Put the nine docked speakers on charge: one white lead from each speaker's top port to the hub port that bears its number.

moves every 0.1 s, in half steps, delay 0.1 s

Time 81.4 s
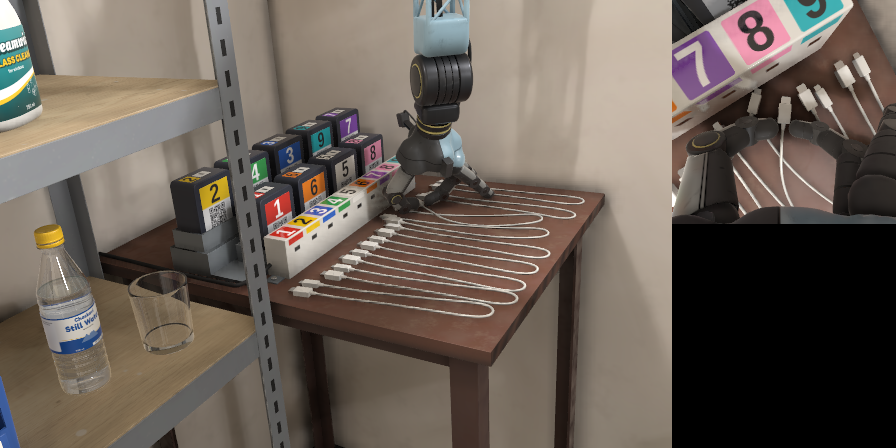C521 R529615562489591539592494540011t500481657i530625657m500516660r470625657e548438523

Rt500503500m500495500
Rt500504497i500497502m500491495r500497503
Rt500511494i500494505m500481489r500493506
Rt500516490i500493506m500474482
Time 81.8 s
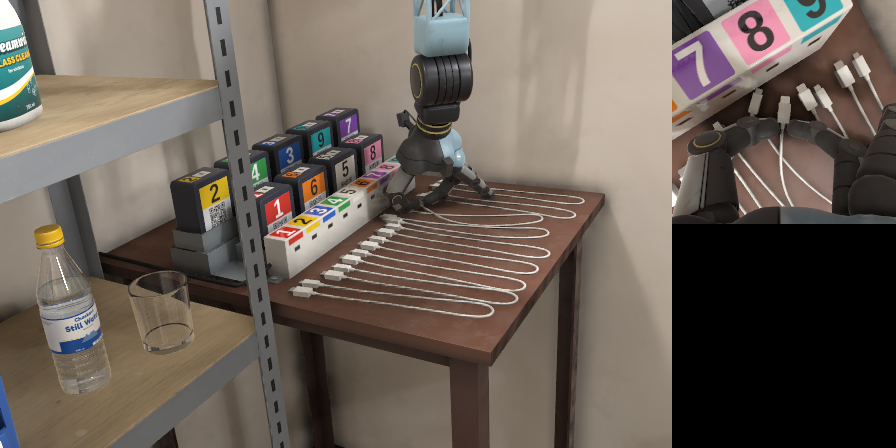C521 R529615562488591539592494540009t500482658i530623658m500514660r470624657e548438523

Ri500492506r500492507
Rt500517490i500492506r500492506
R498504499500500500500i500492506m500474483
Ri500492505r500492506
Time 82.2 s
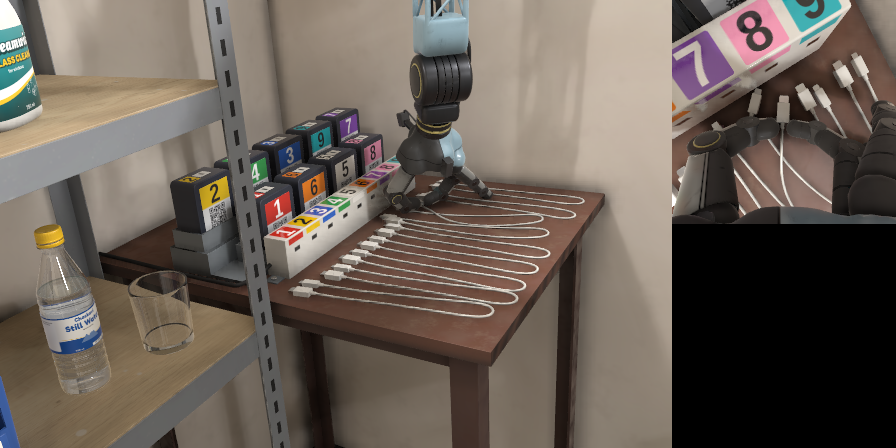C521 R530615562490591540592493540008t500482658i530613666m500513660r470620661e547438522

Ri500492505r500492506
Ri500492505
Rt500517489i500492505m500473482r500492506
R501500498i500492505
